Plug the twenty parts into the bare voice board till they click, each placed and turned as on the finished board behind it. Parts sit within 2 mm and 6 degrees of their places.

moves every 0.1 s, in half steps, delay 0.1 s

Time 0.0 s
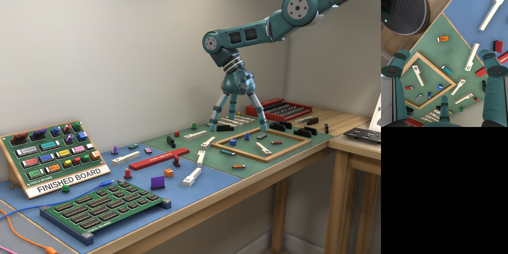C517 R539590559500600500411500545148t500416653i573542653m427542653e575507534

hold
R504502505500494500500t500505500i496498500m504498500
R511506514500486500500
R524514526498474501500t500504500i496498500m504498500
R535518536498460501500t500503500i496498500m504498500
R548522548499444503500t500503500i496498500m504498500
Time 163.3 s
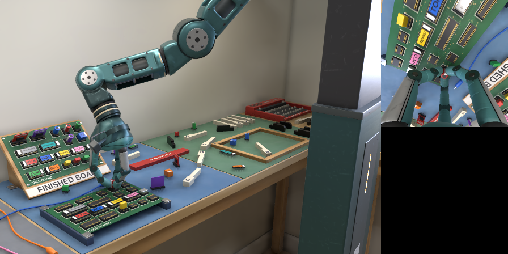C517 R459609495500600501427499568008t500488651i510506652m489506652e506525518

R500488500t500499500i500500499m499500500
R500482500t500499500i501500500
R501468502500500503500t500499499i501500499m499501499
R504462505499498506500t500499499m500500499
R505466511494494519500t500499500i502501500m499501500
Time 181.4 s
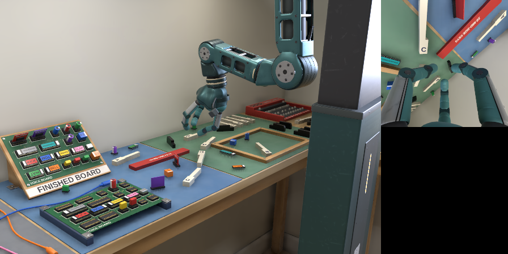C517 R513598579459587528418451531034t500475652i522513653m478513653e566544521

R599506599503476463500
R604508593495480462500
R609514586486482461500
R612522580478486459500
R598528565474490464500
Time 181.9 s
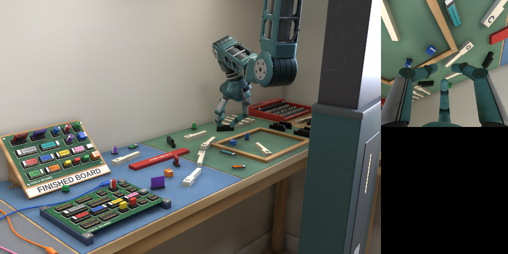C517 R541600602483597517403480515034t500475652i522513653m478513653e557544536

R574530545474494472500
R546528526480498482500
R522524514490500490500
R508518504496500495500
hold
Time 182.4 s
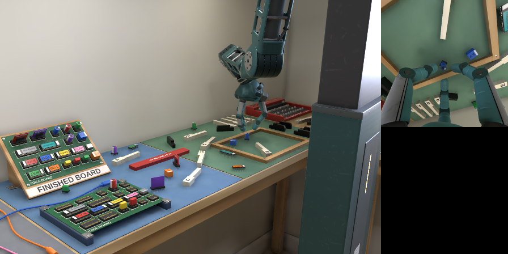C517 R555607610500600500401500513034t500475652i522513653m478513653e554542549

R500504500
hold
hold
hold
R500512500500496500500t500503500i497499500m503498500
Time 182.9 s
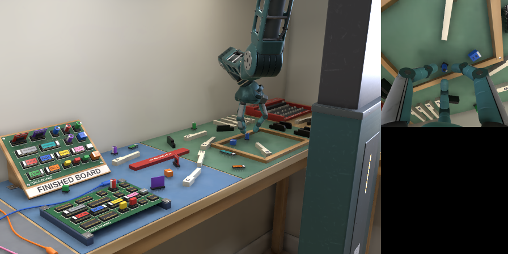C517 R555608610500600500401500513034t500475652i522513653m478513653e554542549

R500524500500494500500t500505500i495497500m505497500
R500528500500494500500t500505500
R498524501t500505500i495497500m505497500
R500514500t500505500i495497500m505497500
Rt500505500i495497500m505497500
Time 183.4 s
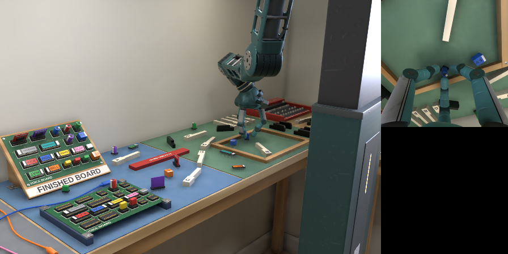C517 R555613610500600500400500509023t500481652i517510653m483510653e554542549

Rt500505500i495497500m505497500
R500500500t500505500i495497500m505497500
Rt500505500i495497500m505497500
Rt500507496i490494494m510494494
Rt500514491i480489486m520489486
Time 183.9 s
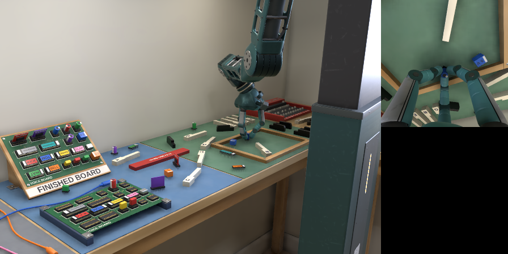C517 R555614610500600500400500509010t500487653i512507654m488507654e554542549

Rt500521486i473485478m527485478
Rt500520488i474485480m526485480
Rt500519489
hold
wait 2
R501494502
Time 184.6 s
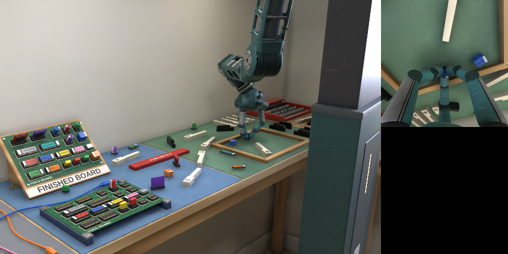C517 R555614610500600500400500509008t500488652i510506652m490506652e554542549

R501488502
R500476500
R496466501503502500500
R478456501512506506500
R456452500525512514500
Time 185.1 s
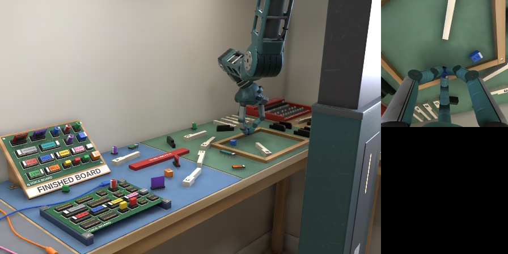C517 R554607611499600503401498511008t500488652i510506652m490506652e554543547

R425452492536518523500
R403454482542526531500
R388462465537530537500
R384470453529534543500
R386478442518536546500
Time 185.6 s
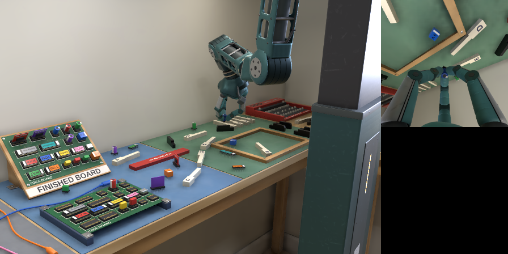C517 R529596605477590537410466528008t500488652i510506652m490506652e558545532

R389482432510538545500
R395490420500542542500
R403496410492546540500
R411502401483550535500
R418504397479550530500
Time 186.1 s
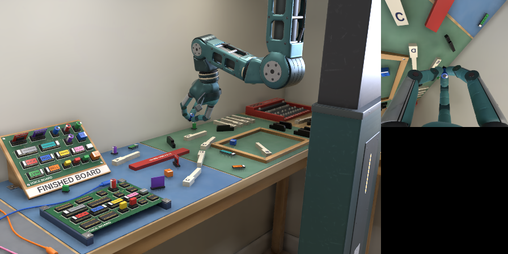C517 R503593585466580550444440557008t500488651i510506652m490506652e563545525

R424508392475552523500
R429512388470552517500
R434510385468552511500
R436508384469552508500
R439506381468552503500
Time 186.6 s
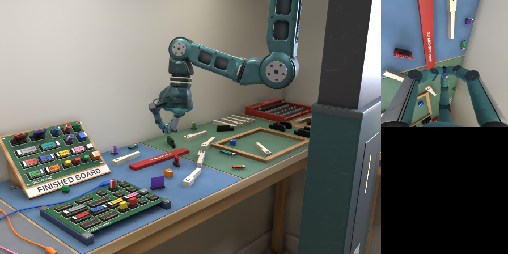C517 R485595556477587544486452587008t500488651i510506652m490506652e559545528

R439504381468550501500
R439502379470548499500
R439502379470546499500
R439500379470546499500
R438500380470546499500
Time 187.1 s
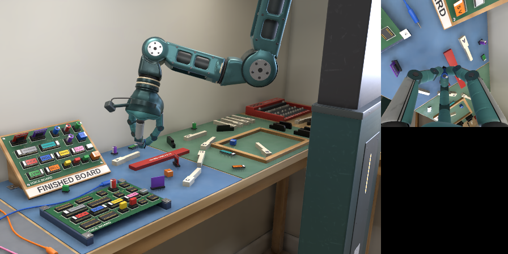C517 R471596525493596527525475594008t500488652i510506652m490506652e545544528

R438504380473546500500
R439510381473546500500
R442520386471546501500
R448526397474544502500
R463528425481534501500
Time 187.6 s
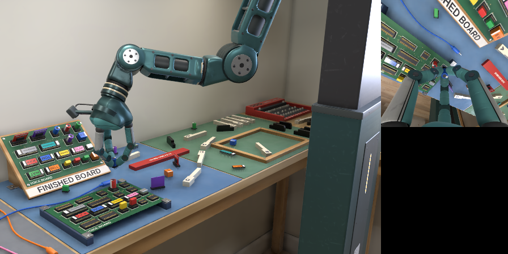C517 R458598497501600508557493582008t500488652i510506652m490506652e533540523

R477526455488522504500
R489530481
R495530494497504502500
R498520501
R498510501
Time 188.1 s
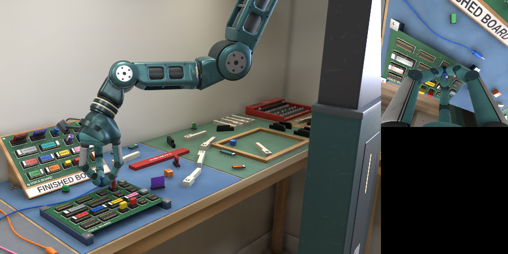C517 R454606489500600500568500573008t500488651i510506652m490506652e528538519

hold
hold
hold
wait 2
R500506500
R500510500500498500500
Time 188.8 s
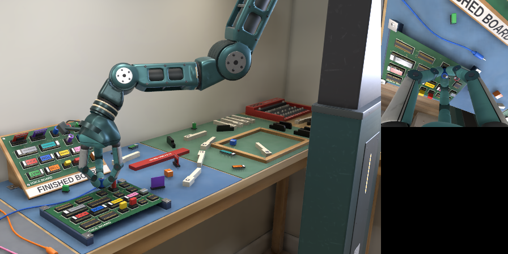C517 R454607489500600500568500573008t500488651i510506652m490506652e528538519

R500510500
R502508499
R502508499
R500506500
hold
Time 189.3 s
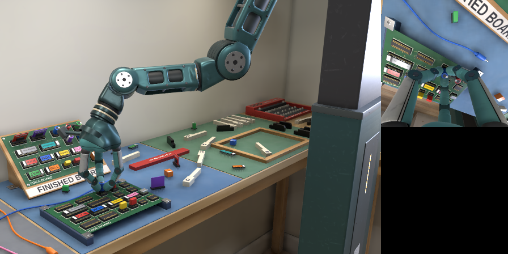C517 R454609488500600500567500574008t500488651i510506652m490506652e528538519

hold
R503508500
R503516500
R506524501
R508530501
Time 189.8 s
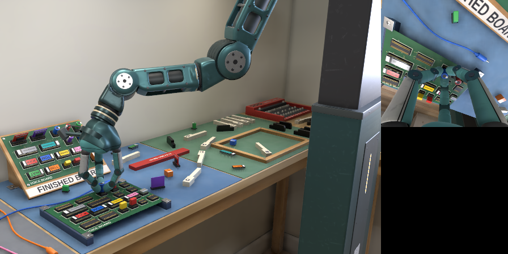C517 R454610488499600500567501574007t500488651i510506652m490506652e528538519

R508532501500500497500
R507530503
R504514502
R500500500
R500498500
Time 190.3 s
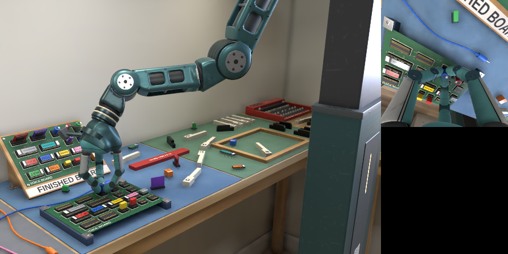C517 R454610488499600499567501574007t500488651i510506651m490506652e528538519

R500498500
hold
R500498500
Rt500515492i480489487m520489487
R500496500t500505497i493496496m507496496
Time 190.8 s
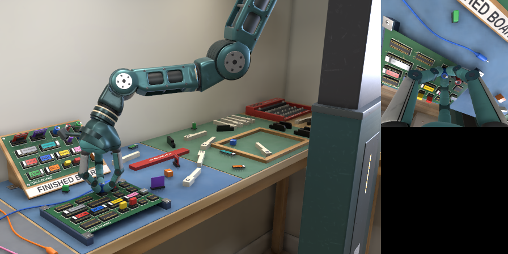C517 R454610488500600500567500574008t500488651i511506652m489506652e528538519

R500492500t500499500i501500500m499500500
R500488500t500499500
R500482500t500499500i501501500m499501500
R500474500t500498499i501501499m499501499
R498466501t500494500i505503499m495503499
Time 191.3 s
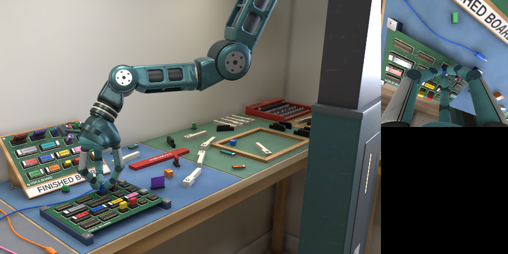C517 R454606488500600500567500574013t500485652i513507652m487507652e528538519

R494464505501498502500t500491501i508505500m492505500
R481468508505498504500
R452478520509494509500
R426488531514492512500t500498500
R414508538516490515500
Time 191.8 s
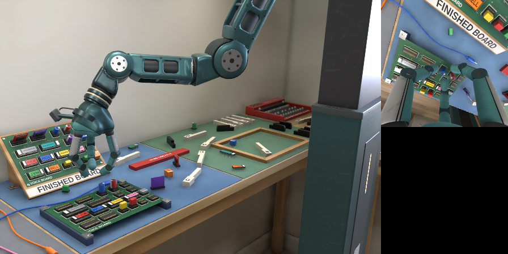C517 R447599491496600504565500576031t500477653i521512652m479512652e526537519

R417526535516490515500
R443536527511492512500
R469536515509494509500
R489532505
R497526500
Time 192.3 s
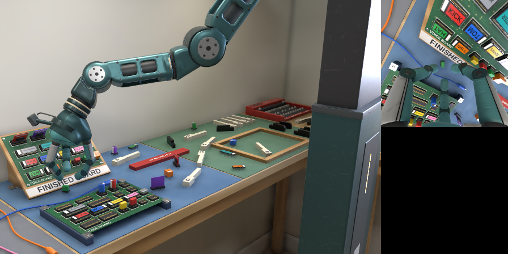C517 R432606498486598514560497580032t500476652i521512652m479512652e513530518

R502518499
hold
hold
R500500500
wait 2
R500512500500502500500t500503500i498499500m502499500
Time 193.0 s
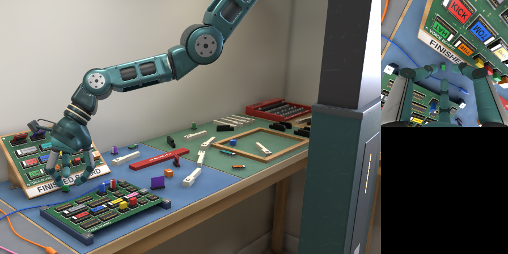C517 R431609498485598514560498580032t500476652i521512652m479512652e511529518

R500524500500504500500t500508500i493496500m507496500
R499526498500504500500t500512500i490494500m510494500
R500522500t500506500i495497500m505497500
R500512500t500504498i495497497m506497497
Rt500502500i498499500m502499500
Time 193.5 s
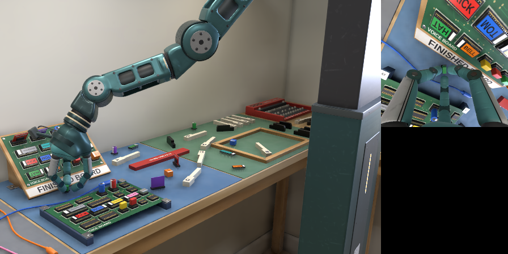C517 R431614498485598515562497579013t500486652i513508652m487508652e507526516

Rt500501500i499499500m501499500
Rt500504498i495497498m504497498
Rt500507496i490495494m509495495
Rt500507496i490494494m509495495
Ri491495495
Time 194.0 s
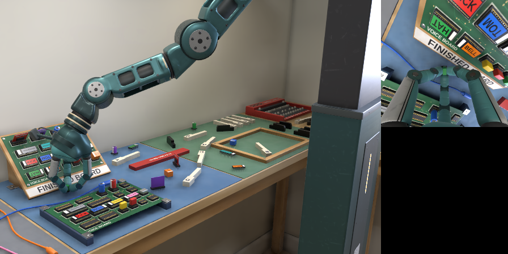C517 R431614498485598515562498579005t500488651i510506651m493504649e507526516

Rt500505498i493496497m502499499
Rt500504499i495497498m501500500
R500496500
R500488500
R500474500i494496497m502499499
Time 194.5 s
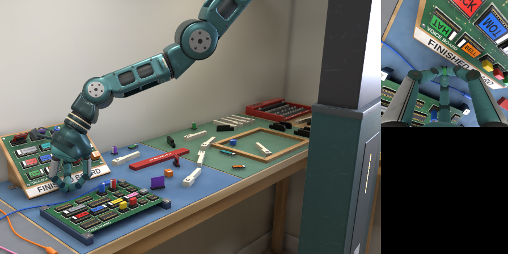C517 R431614498485598514562498579006t500488652i511506651m493504650e508527517

R502460499
R508452497500496500500
R521454492500486500500
R553454481499470498500
R584456469499454496500t500506497i493495496m503498498
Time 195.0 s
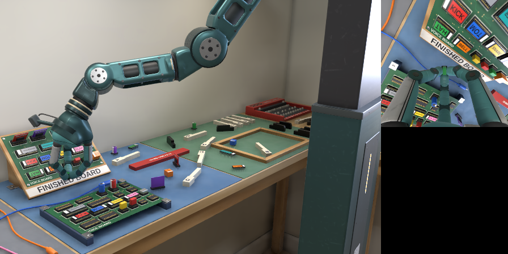C517 R434604497484598513556498583005t500488652i511506651m493504650e518534519

R605468461499442496500i492494495m504498497
R611480459499434498500t500507496i491494495m505497497
R614492457499432498500i491494495
R614500457500432500500i492494495m504498498
R610512458498438501500i492494495
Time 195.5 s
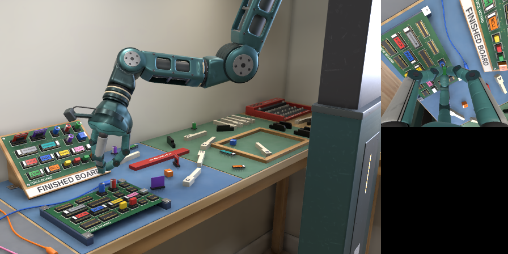C517 R461597487481598504506498600004t500488651i510506651m493504649e538542522

R601522462498446501500
R573528472500460500500
R542530482500476500500
R517534493t500504498i495496497m501500500
R503532498i495496497
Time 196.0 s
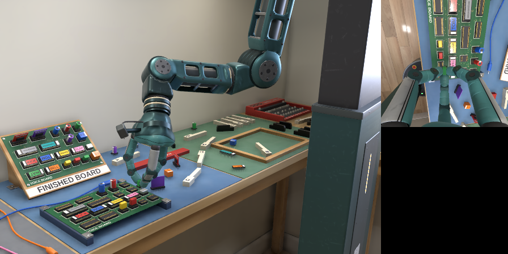C517 R480603479479598496470497595005t500488651i510506651m493504650e548544523

R500522500i495495497
Ri495495497
R500502500i495495497
Ri495495497
Ri495495497
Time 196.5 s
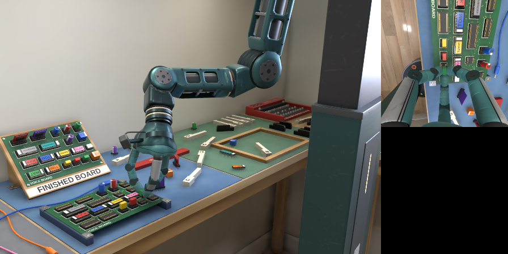C517 R481607479480598496470498595005t500488651i510506651m493504650e548544523

R500500500500498500500i495495497
Ri495495497
Ri495495497
Ri495495497
Ri495495497
Ri495495497
R496502501500498493500i495495497
R494506499501496484500i495495496
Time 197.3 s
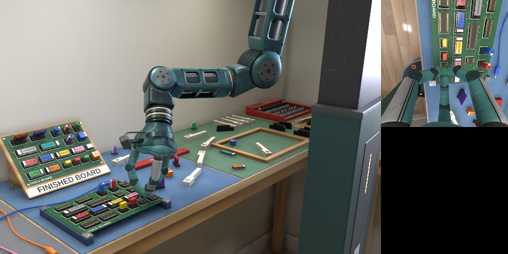C517 R481607479480598496469498595005t500488651i510506651m493504650e547544523

R494506499499498486500i495495496
R497506500i495495497
R501506502i495495497
R502506503i495495497
Ri495495497
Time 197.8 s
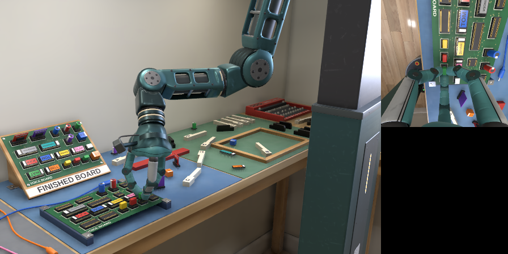C517 R480609479488599495468501595005t500488651i511506651m493504650e543543522

R500504500i495494497
Ri495494497
Ri495494497
Ri495494496
Ri495494496
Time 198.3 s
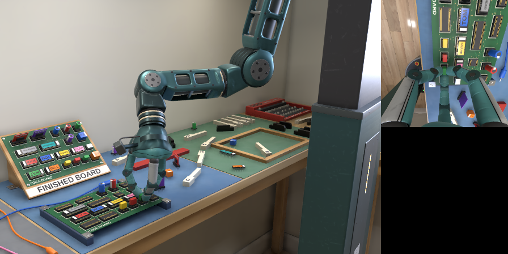C517 R480610479488599495468501595005t500488651i510506651m493504650e543543522

Rt500503499i496496498m501500500
Rt500501500i499499500
Rt500499500i501500500m499500500
Ri501501500m499501500
Rt500498500i502501500m498501500
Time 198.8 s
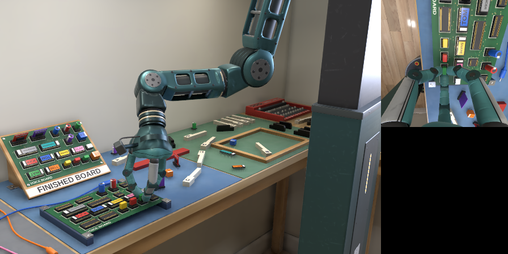C517 R480610479488599495468501595007t500487652i512507652m492504650e543543522

Rt500498500m497501500
hold
Rt500498500i501501500m496502501
R500500500502500499500i502501500m496502501
R500494500503500493500m496502502
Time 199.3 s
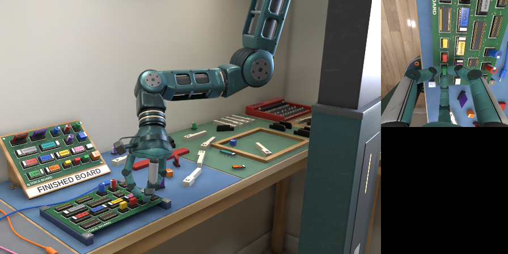C517 R480610479488599495468501595013t500484652i513508652m489506650e543543522

R499486498505500489500t500499500
R497482500505500486500i501501501m498501501
R498484501505500486500
R498488501503500488500
R500492500
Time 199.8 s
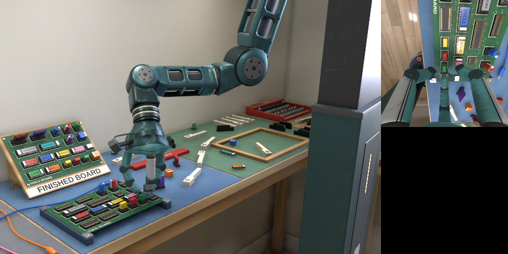C517 R480607479496600499468500595018t500483652i515509652m485508652e538542520

R500496500502500496500
hold
hold
R497500500t500502501i497498500m502499500
R494500502t500504501i495497500m504498500
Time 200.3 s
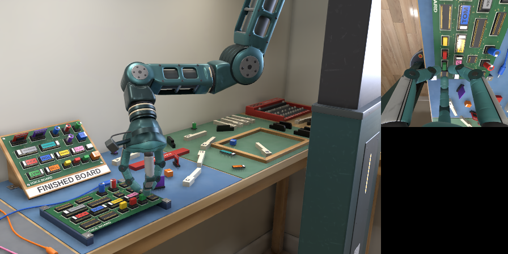C517 R480606479500600500468500595019t500483652i516509653m485509652e536541519

R491500504t500505500m504498500
R491502504t500506500i495497500m504497500
R494504502t500506500i495497500m504497500
R498506501t500505500i495497500m505497500
R503510500t500505500i495497500m505497500
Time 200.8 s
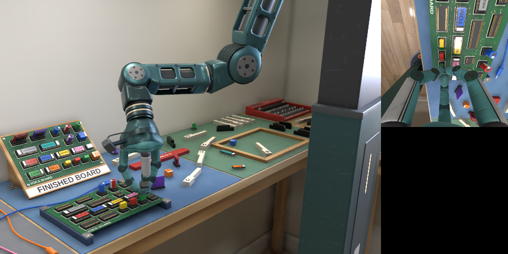C517 R478606480500600500468500595003t500491653i508505653m491505653e534540519

R505518504t500504500m505497500
R506524505t500505497i493496495m506496496
R506530508502500499500t500511494i484491490m514492490
R506532508t500516491i478487484m521488485
Rt500517492i477487484m522487485
